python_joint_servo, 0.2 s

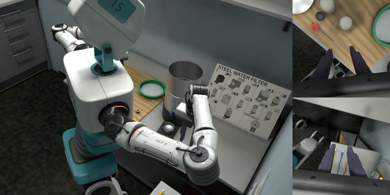R joints 129 63 -115 130 -70 88 -151, 332 -253 273, 0 0 -100, 54 -84 0, 32. L joints 109 105 -108 141 -92 94 117, 244 380 183, 0 -1 -100, 98 -18 1, 48. Torso joints 382. Base. Camera -148 -803 1119, 34 67 -66, 91 -41 5
right.servo_j([2.248, 1.106, -2.006, 2.263, -1.229, 1.532, -2.630])
right.gripper.move(0.032)
left.servo_j([1.910, 1.840, -1.888, 2.470, -1.614, 1.639, 2.034])
left.gripper.move(0.048)
torso.move(0.382)
base.move(0.000, 0.000, 0.000)

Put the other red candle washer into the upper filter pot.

right.servo_j([2.247, 1.105, -2.007, 2.265, -1.232, 1.531, -2.628])
left.servo_j([1.874, 2.037, -1.964, 2.477, -1.750, 1.605, 1.943])
